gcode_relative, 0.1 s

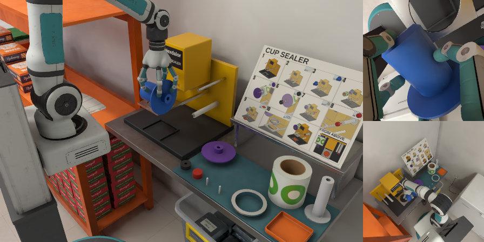R 433 43 1077, -9 -6 -99, 19 -98 4, 103, tips 0 -70 146, 37 -14 144, 32 44 147, -31 44 147, -36 -13 144. Base. Camera -130 -901 1619, 49 69 -53, 81 -58 0

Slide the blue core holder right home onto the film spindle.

G91 G1 X-3.4 Y10.5 Z1.0 A0.4 B-0.1 C4.0 S88.2
